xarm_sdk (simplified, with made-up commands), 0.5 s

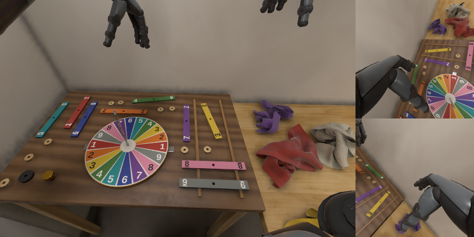R 491 -354 430, 0 0 -100, 100 0 0, 96, tips 17 -13 122, 29 106 123, 6 107 125, -18 107 121. L 601 17 354, -20 22 -95, -56 77 30, 96, tips 17 13 122, 29 -106 123, 6 -107 125, -18 -107 121. Base. Camera 127 -18 524, 67 -15 -72, -22 -98 0
right.set_servo_cartesian([491.4, -353.7, 430.2, 179.9, 0.0, 90.0])
right.set_gripper_position(850)
right.move_thumb(16.8, -12.7, 121.9)
right.move_index(29.1, 106.0, 123.5)
right.move_middle(5.6, 107.0, 124.6)
right.move_ring(-18.0, 106.8, 121.1)
left.set_servo_cartesian([601.0, 17.2, 354.0, 162.8, -1.7, -143.7])
left.set_gripper_position(850)
left.move_thumb(16.9, 12.7, 121.9)
left.move_index(29.1, -106.0, 123.5)
left.move_middle(5.6, -106.9, 124.6)
left.move_ring(-18.0, -107.0, 121.0)
base.move(0.0, 0.0, 0.0)

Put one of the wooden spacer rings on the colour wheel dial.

right.set_servo_cartesian([492.9, -353.7, 429.7, 179.9, 0.0, 90.0])
right.set_gripper_position(693)
right.move_index(29.1, 105.0, 123.5)
right.move_middle(5.6, 50.5, 96.8)
right.move_ring(-12.9, 49.4, 102.2)
left.set_servo_cartesian([602.1, 17.1, 353.4, 162.7, -1.8, -143.7])
base.move(0.1, 0.0, 0.0)
